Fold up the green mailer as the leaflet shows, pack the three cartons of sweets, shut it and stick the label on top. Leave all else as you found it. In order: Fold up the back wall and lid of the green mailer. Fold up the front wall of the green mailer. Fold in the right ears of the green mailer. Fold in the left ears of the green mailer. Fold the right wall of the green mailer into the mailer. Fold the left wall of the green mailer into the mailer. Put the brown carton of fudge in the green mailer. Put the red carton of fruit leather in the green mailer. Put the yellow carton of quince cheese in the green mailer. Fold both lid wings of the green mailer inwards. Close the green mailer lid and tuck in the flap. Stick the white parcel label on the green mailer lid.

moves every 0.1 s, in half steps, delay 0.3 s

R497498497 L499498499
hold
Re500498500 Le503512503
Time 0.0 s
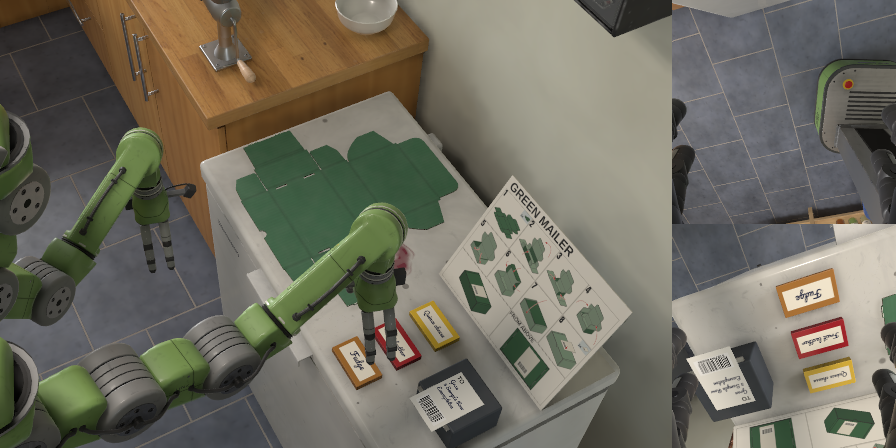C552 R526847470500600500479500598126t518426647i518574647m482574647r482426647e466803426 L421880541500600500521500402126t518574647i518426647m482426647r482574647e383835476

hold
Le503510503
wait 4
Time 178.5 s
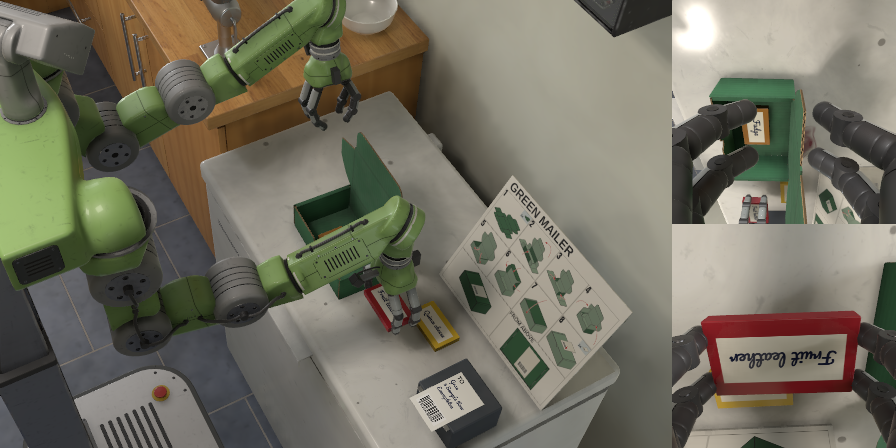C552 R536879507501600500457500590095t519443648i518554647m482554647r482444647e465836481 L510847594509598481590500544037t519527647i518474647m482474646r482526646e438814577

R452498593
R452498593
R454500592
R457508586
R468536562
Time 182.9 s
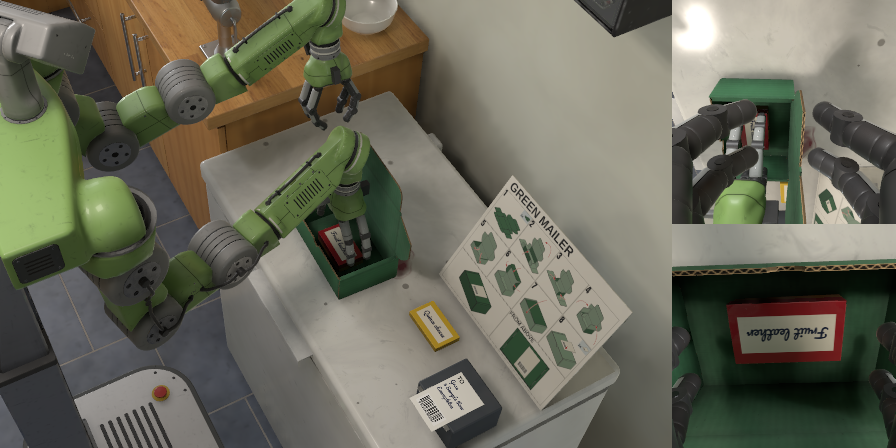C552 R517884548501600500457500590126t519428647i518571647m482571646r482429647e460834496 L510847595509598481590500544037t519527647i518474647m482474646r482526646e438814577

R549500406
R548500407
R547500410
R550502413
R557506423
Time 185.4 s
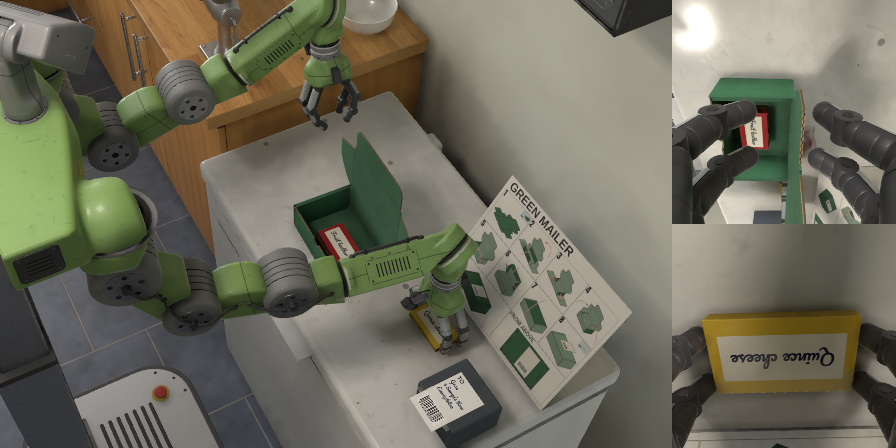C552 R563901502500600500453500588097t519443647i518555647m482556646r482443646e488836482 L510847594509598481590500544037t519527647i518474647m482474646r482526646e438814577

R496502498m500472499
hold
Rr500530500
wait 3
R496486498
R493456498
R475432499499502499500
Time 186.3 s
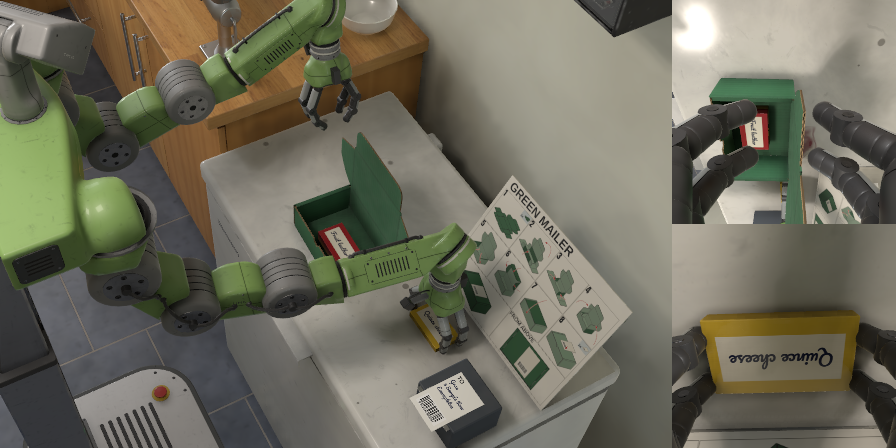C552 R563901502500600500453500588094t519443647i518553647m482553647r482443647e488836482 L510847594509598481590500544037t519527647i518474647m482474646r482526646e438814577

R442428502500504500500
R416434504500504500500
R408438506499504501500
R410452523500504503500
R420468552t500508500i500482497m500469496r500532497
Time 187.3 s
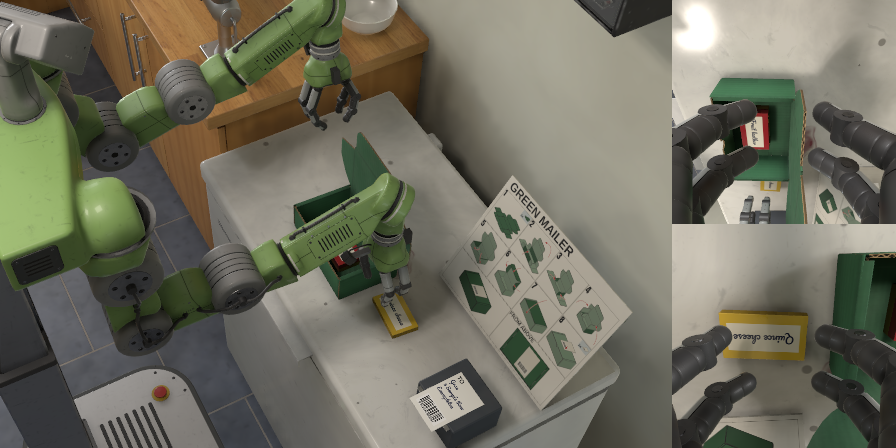C552 R533879516501600500457501590069t519454647i518540647m482539646r482460647e464833483 L510847595509598481590500544037t519527647i518474647m482474646r482526646e438814577

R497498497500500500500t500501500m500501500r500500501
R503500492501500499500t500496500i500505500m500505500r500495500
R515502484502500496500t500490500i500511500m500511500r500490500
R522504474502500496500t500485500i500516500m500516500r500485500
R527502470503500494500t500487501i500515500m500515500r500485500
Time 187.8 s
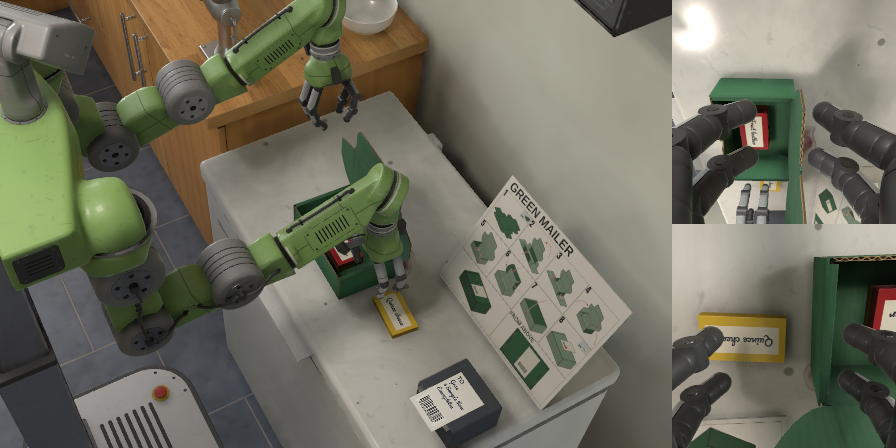C552 R533878517501600500457500590081t519451646i518548647m482548646r482451647e464833484 L510847594509598481590500544037t519527647i518474647m482474646r482526646e438814577

R528506469503500494500t500491501
R525510471503500494500t500494500
R518514478502502496500
R512520486502504496500t500500499
R506524495501506499500
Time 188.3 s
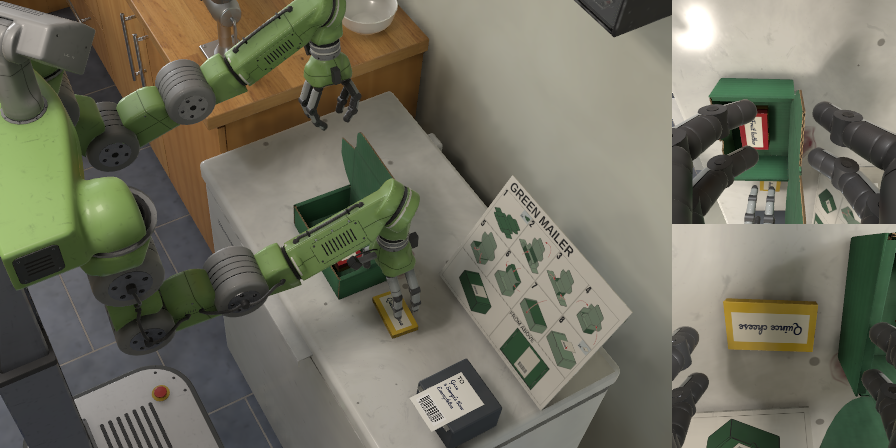C552 R540881510505600503457500590118t519433647i518567647m482567647r482434647e467835481 L510847594509598481590500544037t519527647i518474647m482474646r482526646e438814577

R500528500500506500500
R499526501500506500500
R499524501501506499500
R499514499
hold
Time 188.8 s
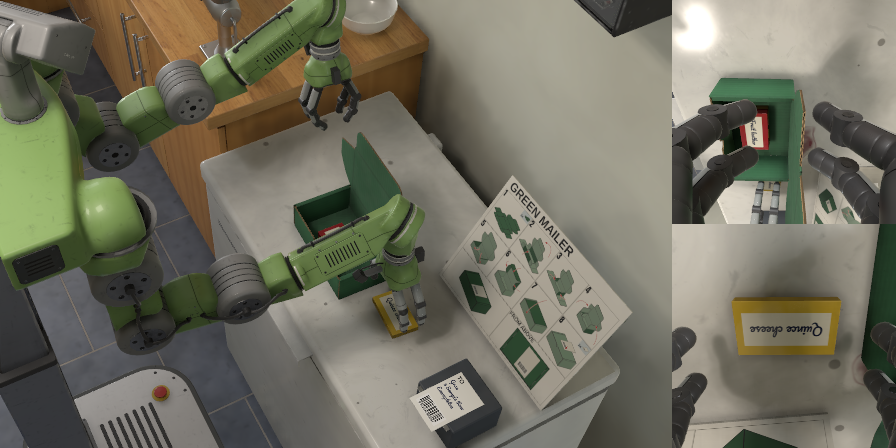C552 R542888509506600503461499592118t519433646i518567647m482567647r482433647e467839480 L510847594509598481590500544037t519527647i518474647m482474646r482526646e438815577

R497500500
hold
hold
hold
hold
R497498500
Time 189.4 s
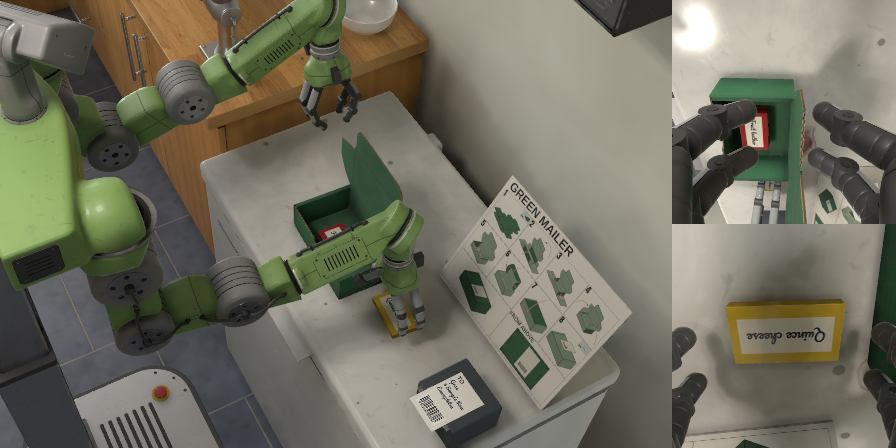C552 R543890509506600503463499593118t519433646i518567647m482567647r482433647e467840480 L510847594509598481590500544037t519527647i518474647m482474646r482526646e438815577

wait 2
R499520501t500504501i500497500m500496500r500503500
R499544501t500510501i500491500m500491500r500508500
R499550501t500512500i500488500m500488500r500511500
R499544501i500489500m500488500r500511500
R497526500t500505500i500489500m500489500r500511500
Rt500497501i500495501m500494501r500504501
Rt500507502i500481501m500480501r500519501
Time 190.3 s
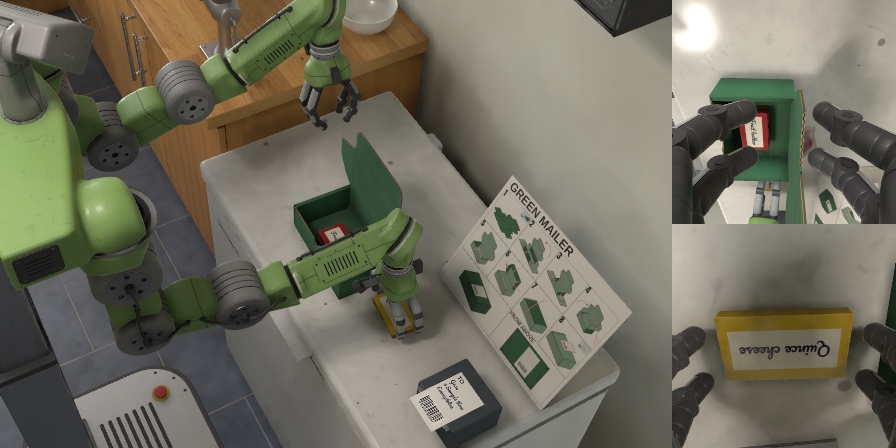C552 R543899509506600503463499593097t519444647i518557647m482557647r482442647e467844480 L510847594509598481590500544037t519527647i518474647m482474646r482526646e438814577

Rt500519502i500468499m500467499r500533499
Rt500523500i500464497m500463497r500539497
Rr500539497
hold
hold
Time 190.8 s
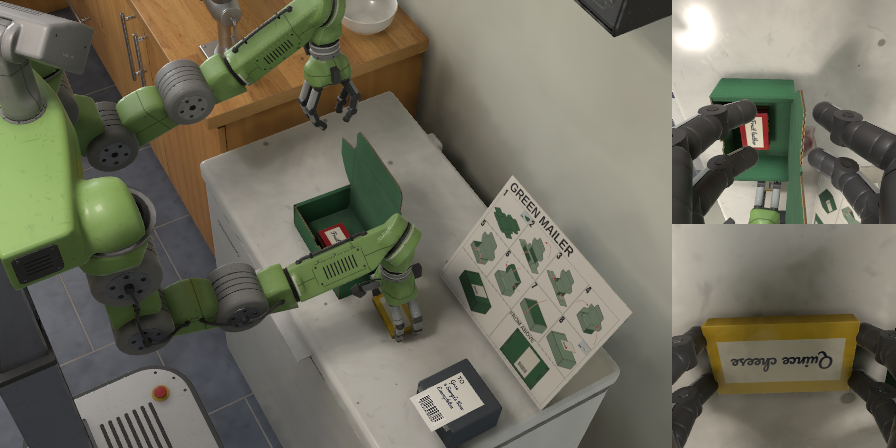C552 R543900509507600504463499593094t519444648i518554647m482554647r482444647e466845480 L510847595509598481590500544037t519527647i518474647m482474646r482526646e438815577

hold
R497498497
R497474497
R496444498
R490422498499496499500
R479414501497492500500
R465422518499490501500
R456442541499492501500
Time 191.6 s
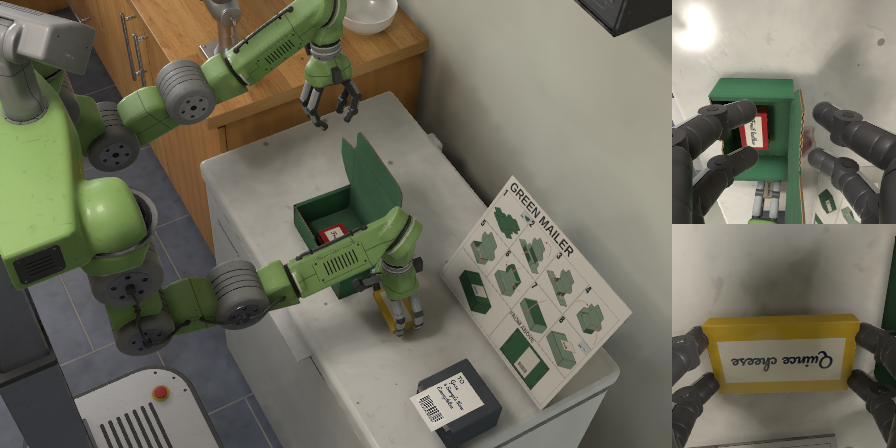C552 R542891509507600503462500592094t519444648i518554647m482554647r482444647e466841480 L510847594509598481590500544037t519527647i518474647m482474646r482526646e438814577

R452468566
R449488583
R447498590501498501500
R447498590
R447498590e490498536
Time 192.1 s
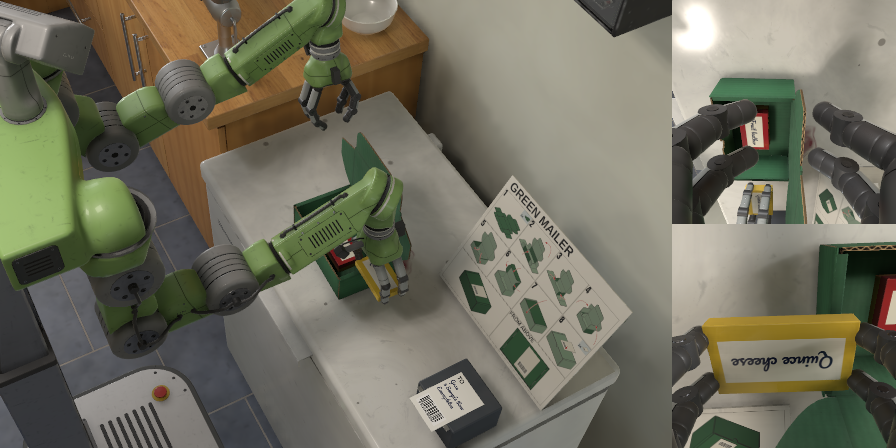C552 R531878522507600502457501590094t519444648i518554647m482554647r482444647e461834484 L510847594509598481590500544037t519527647i518474647m482474646r482526646e438814577

R447500587e491498538
R455520572e492508532 Le504498502
R467540552
R482552528
R494548508
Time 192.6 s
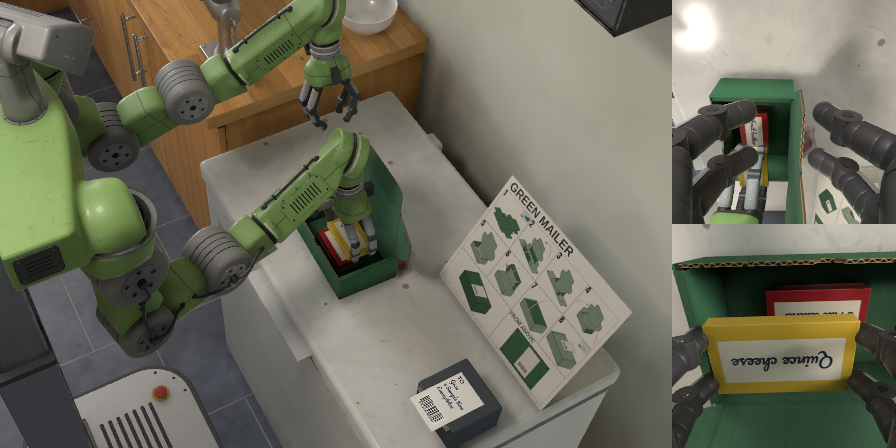C552 R518880546507600503456501590094t519444648i518554647m482554647r482444647e457834493 L510847595509598481590500544037t519527647i518474647m482474646r482526646e438814577

R497540497
R499530496
R497514497
hold
hold
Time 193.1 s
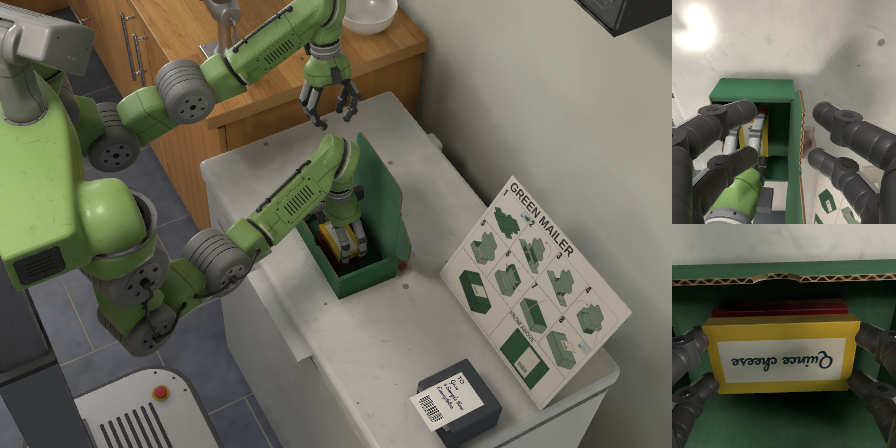C552 R516892549506600503456500590094t519444648i518554647m482554647r482444647e456840494 L510847595509598481590500544037t519527647i518474647m482474646r482526646e438814577

R499502499
Rt500515501i500473499m500472499r500530499
Rt500505501i500491501m500490501r500510501
Rt500499500i500501500m500501500r500499500
Rt500499500i500501500m500501500r500499500
Rt500499500i500502500m500502500r500499500
R499500499t500498500i500502500m500502500r500498500
Rt500495499i500506500m500506500r500495500
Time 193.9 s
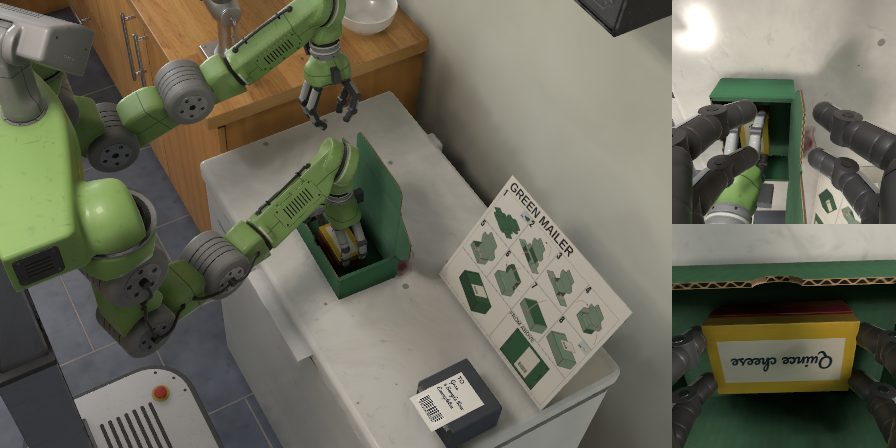C552 R515893550506600504456500590097t519442648i518555647m482555647r482442647e456840494 L510847595509598481590500544037t519527647i518474647m482474646r482526646e438814577

Rt500495499i500507500m500507500r500493500
Rr500496500
Rr500499500
hold
hold
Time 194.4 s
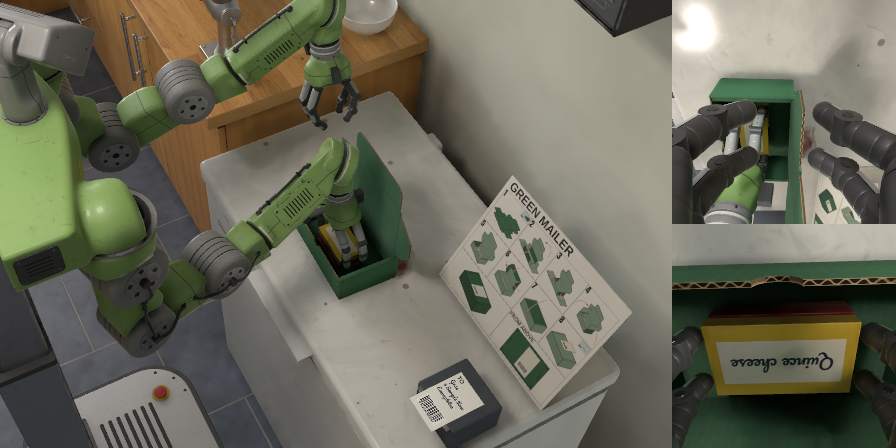C552 R516893550506600503456500590109t519437647i518562647m482562647r482436647e456840494 L510847595509598481590500544037t519527647i518474647m482474646r482526646e438814577

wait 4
R499492499
R500470500498500504500
R501446501495500507500
R503436500495500507500
R501442499495500507500
R500466497
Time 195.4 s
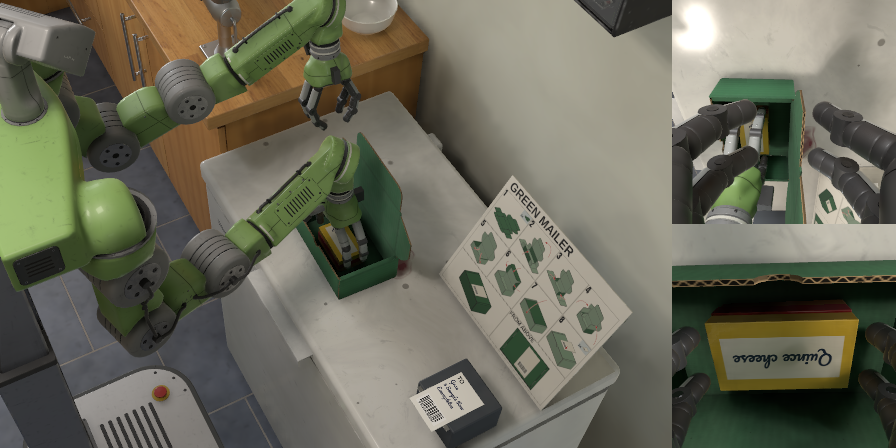C552 R516890550505600503456500590112t519436647i518563647m482563647r482436647e457838495 L510847595509598481590500544037t519527647i518474647m482474646r482526646e438814577

R499488499
hold
hold
R501482486503490500500t500505500i500498500m500497500r500503500 Lt500497500i500502500m500502500r500498500
R501466472504478499500t500510500i500493500m500492500r500508500 Lt500495499i500506499m500505499r500495499
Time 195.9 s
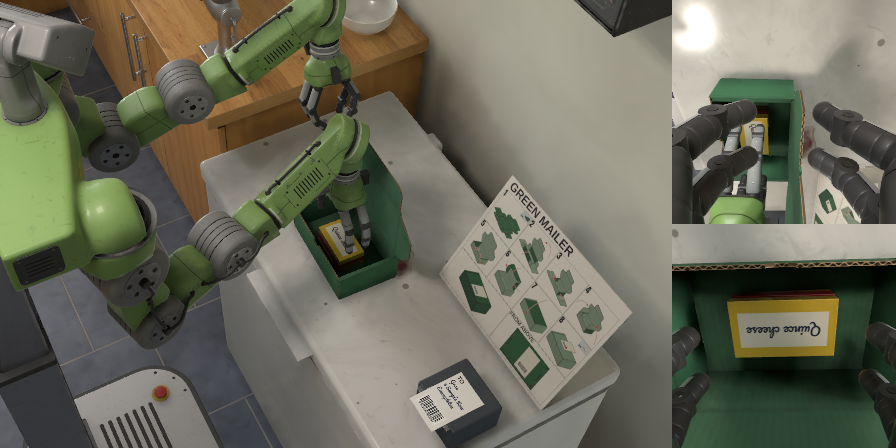C552 R516879550501600500456501590112t519436647i518563647m482563647r482436647e460830497 L510847595509598481590500544037t519527647i518474647m482474646r482526646e438814577

R503458465504472499500t500513500i500489500m500488500r500512500 Lt500498500i500502500m500502500r500499500
R503458462504470499500i500489500m500488500r500512500
R506458462504468499500i500489500m500488500r500512500
R508462465504468499500t500503500i500489500m500488500r500512500
R513464467503468500500t500504500i500489500m500488500r500512500
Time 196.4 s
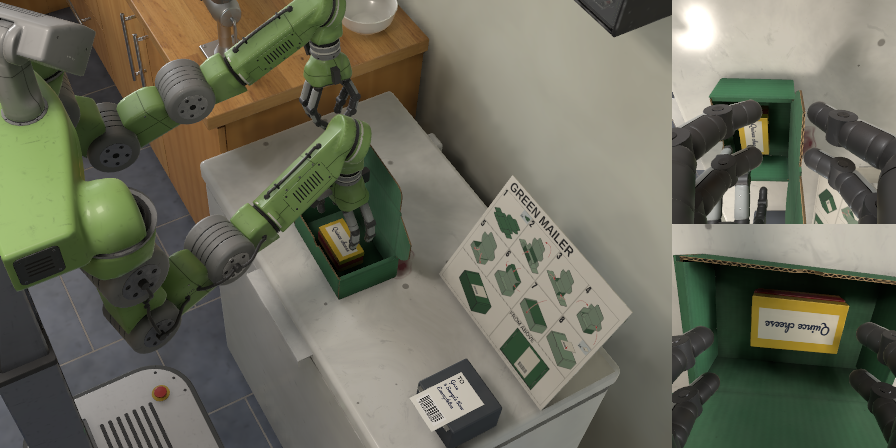C552 R517872544501600503442498582092t519447647i518555647m482554647r482445647e459829494 L510847595509598481590500544030t519523647i518477646m482477646r482523646e438814577

R517468468501468499500t500507500i500489500m500488500r500512500
R517470468503468497500t500508500i500488500m500488500r500512500
R517470468504468499500t500509500i500488500m500488500r500512500
R517470468504468499500t500510500i500488500m500489500r500511500
R520470468504468499500t500512500i500494500m500495500r500505500
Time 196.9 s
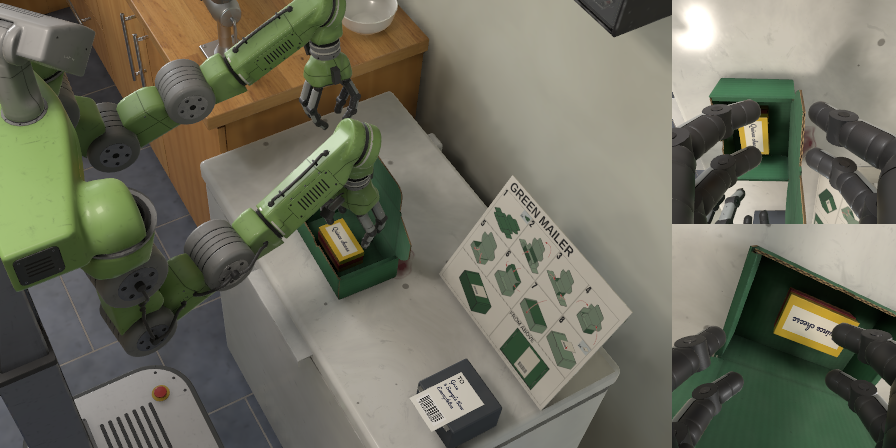C552 R521862534501600508418497557065t519456647i518537647m482535647r482465647e460825488 L510847595509598481590500544032t519524647i518476647m482476646r482524646e438814577

R520472471506470497500t500512500i500494500m500496500r500504500
R520472471506470497500t500502500i500495499m500496499r500504499
R519474474503468497500t500507498i500484496m500485496r500515496 L503500494
R524476478503468497500t500504500i500499500m500499500r500501500 L507500490
R526480484504468499500t500508499i500493498m500493498r500507498 L512502489500502500500
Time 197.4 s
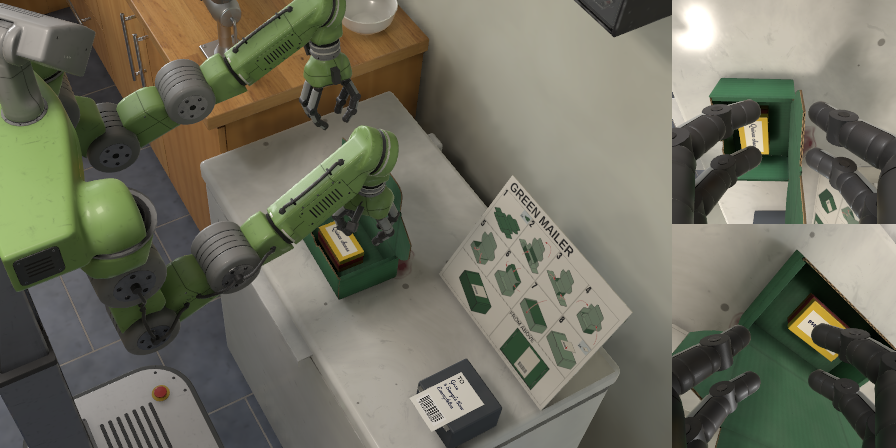C552 R527854527500599513405496530037t519472647i518525647m482524647r482475647e464822485 L510847595509598481590500544032t519524647i518476647m482476646r482524646e438814577

R530484488504468499500t500501501i500507502m500507502r500493502 L512502489
R533488494506468497500i500505501 L512502489e510492496
R534490499504468496500 L512502489
R537492501504470496500 L510500488
R538494506506470497500 L509500489500502500500
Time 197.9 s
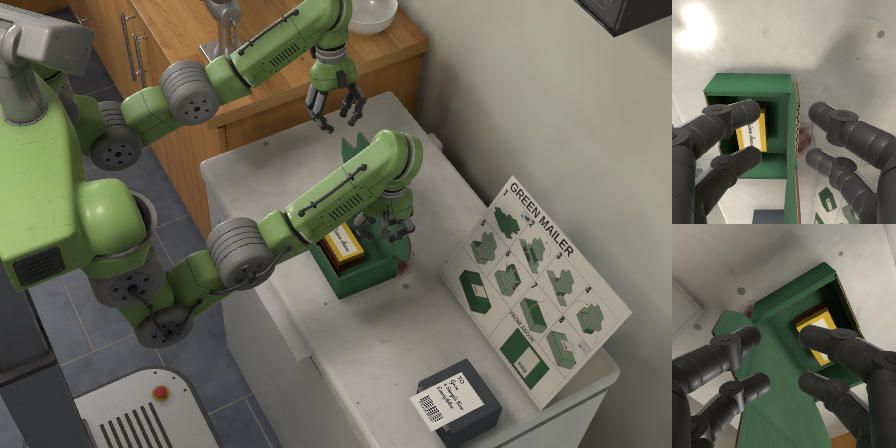C552 R535849523496599516400496499029t519477646i518521646m482521646r482478646e472818484 L513848592508598481590500543032t519524647i518476647m482476646r482524646e441814576

R537494507506472497500e542486510 L510500491
R532496506504474496500e535484508 L509500492e509494498
R517498504e521492505 L503500494e504496499
R503498500500496497500 Le500500500
hold
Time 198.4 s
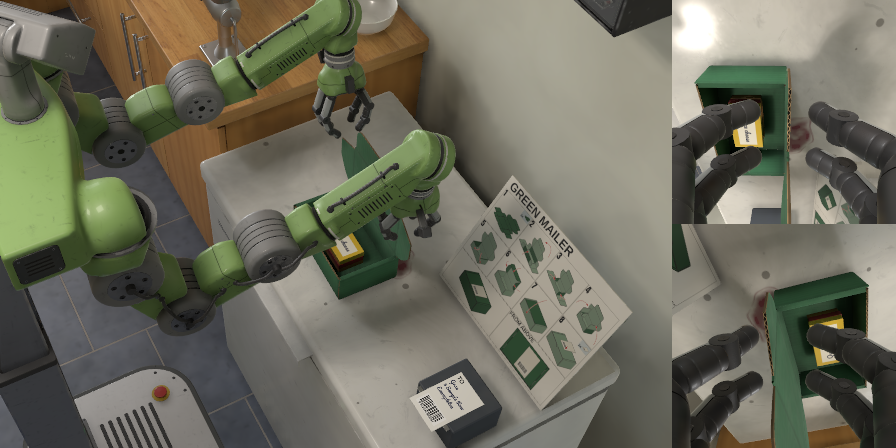C552 R546848524493598519404498472032t519476647i518524647m482523647r482476647e482814486 L517848589508598481591501542032t519524647i518476647m482476646r482524646e443812576

hold
hold
hold
R497516506t500505500i500495500m500495500r500505500 L500514497t500495500i500505500m500504500r500496500
R498532510500500503500e503514506 L502530496499500501500e503510500
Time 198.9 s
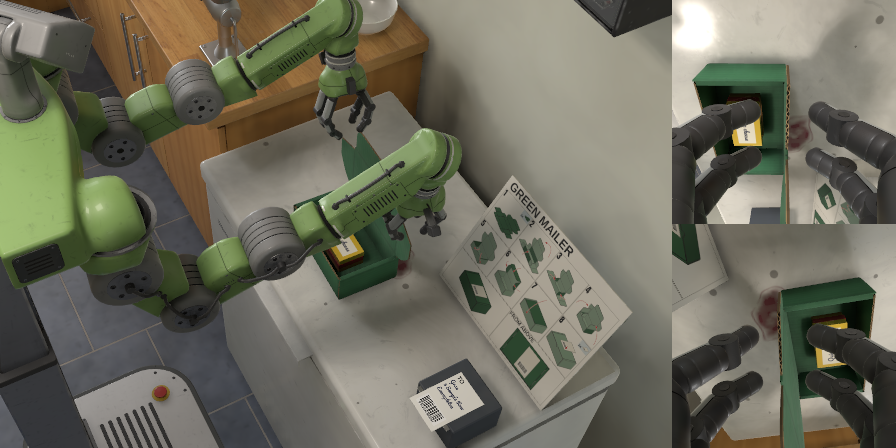C552 R546848525493598519405500470032t519476647i518524647m482523647r482476647e483814486 L517848589508598481591500542032t519524647i518476647m482476646r482524646e443812575

R498540513t500505500i500495500m500495500r500505500e507518507 L503542494t500494500i500505500m500505500r500496500e507514502
R498540513500502503500t500505500i500495500m500495500r500505500e504520504 L504542496499500501500t500495500i500505500m500505500r500496500
R497540511t500505500i500495500m500495500r500505500e505526506 L502540496t500495500i500505500m500504500r500496500e507514502
R498528510t500505500i500495500m500495500r500505500 L503526497499500501500t500495500i500505500m500505500r500496500
R496516504500500500500t500505500i500495500m500495500r500505500 L500516497t500495500i500505500m500505500r500496500
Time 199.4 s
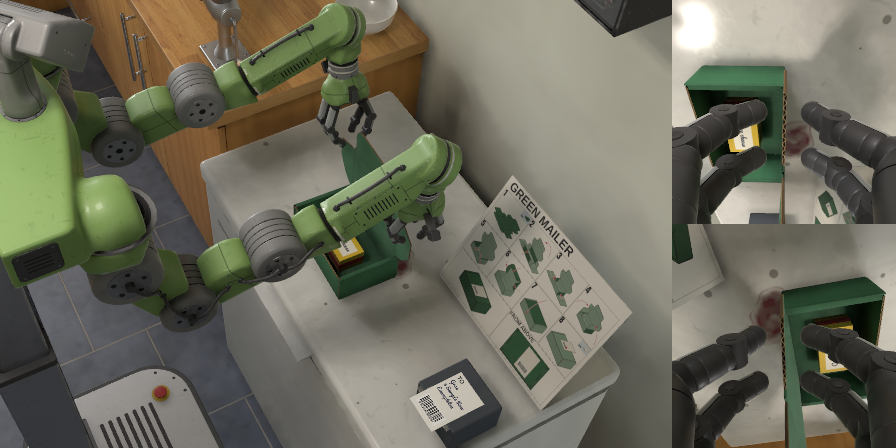C552 R546857527491598519405497470020t519482647i518518647m482518647r482482647e483818488 L518857588507598480591502542019t519517647i518482647m482481646r482520646e444816575

Rt500505500i500495500m500495500r500505500 Lt500495500i500505500m500505500r500496500
Rt500505500i500495500m500495500r500505500 Lt500495500i500505500m500505500r500496500
Rt500505500i500495500m500495500r500505500 Lt500495500i500506500m500505500r500496500
Rt500505500i500495500m500494500r500505500 Lt500495500i500506500m500505500r500496500
Rt500501500i500495500m500497500r500506500 Lt500498499i500501499m500505500r500496500
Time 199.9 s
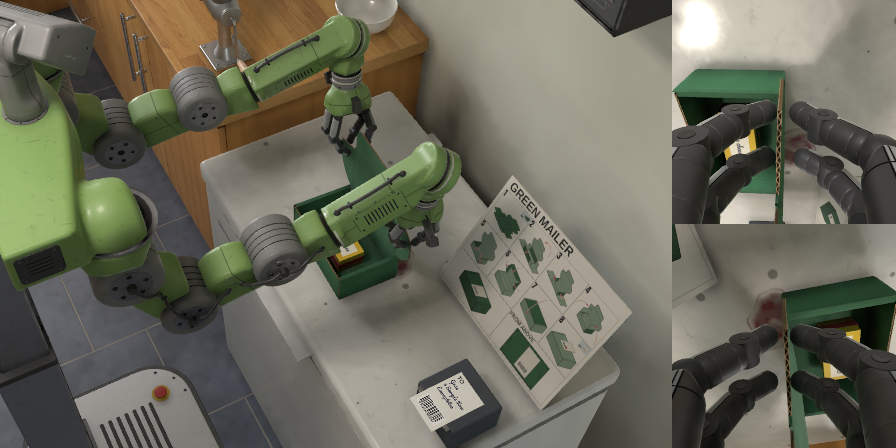C552 R546861528491598519404497471004t519490647i518511647m482511647r482489647e483821488 L519861588506598479591503542004t519509647i518489647m482488646r482514646e444817575

Rt500508496i500487494m500487494r500512494 Lt500500499m500501500r500496500
R497500500500502500500t500517490i500475485m500475485r500524485 L496498498r500496500
R494500500500508500500t500524485i500467477m500467477r500533477 L493498498501492499500r500496500
R490496498501514499500r500531479 L490498495503484497500m500502500r500499500
R487496495502518496500m500468479e494502497 L487498495503478497500t500490496i500513494m500515493r500488494e489524494
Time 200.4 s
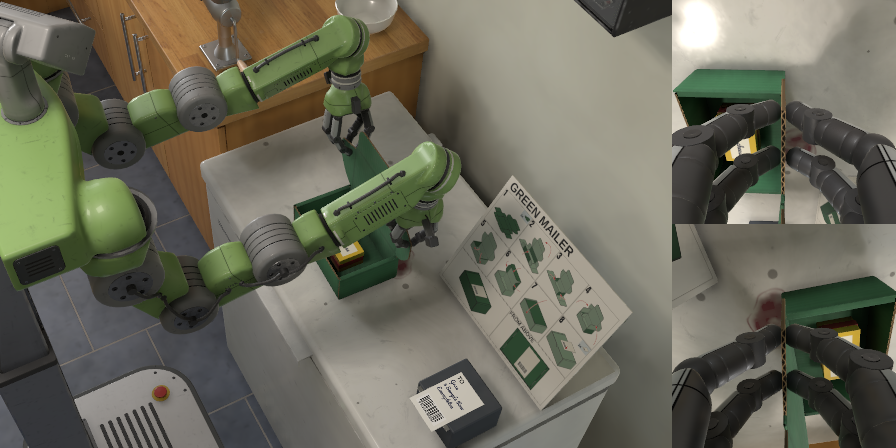C552 R546861528491598519404497471000t519493646i518507647m482507647r482493646e483821488 L519861588506598479591503542002t519508647i518490647m482491647r482509647e444817575

R487496495502522496500 L486498494501476499500t500482490i500525486m500527485r500476486
R485498495502530496500 L483498491502468496500t500476486i500532480m500535477r500468479
R482498495502536496500 L482498489502460496500t500477486
R480500496503538494500 L482500489502456496500r500470480
R480500496503540494500 L483498488500456494500i500530481
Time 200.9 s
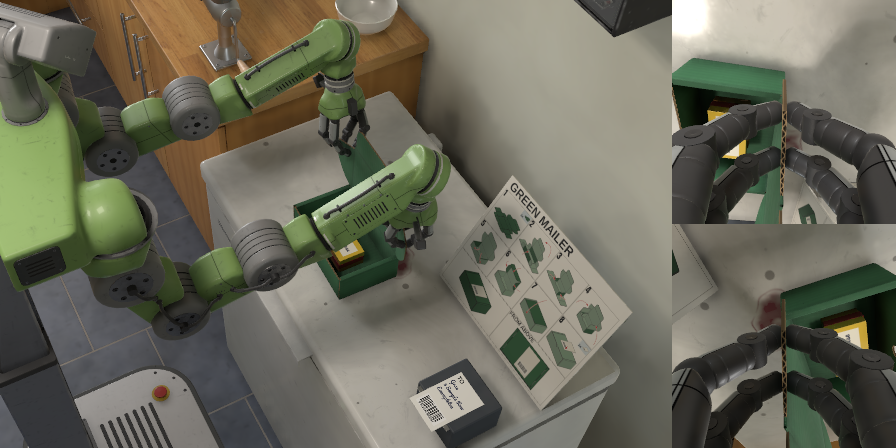C552 R544861528498598521400500490000t519494646i518507646m482507646r482494646e477823486 L517861587513598484580500561000t519506646i518493645m482493646r482506645e439823572

R480500496504540496500 L485500487500456494500r500471481
R480500499504538496500 L485500487500458494500
R482502501504538496500 L486500488500458494500
R482502501506540497500 L488500487500456494500
R482502501506538497500 L488500487500456494500
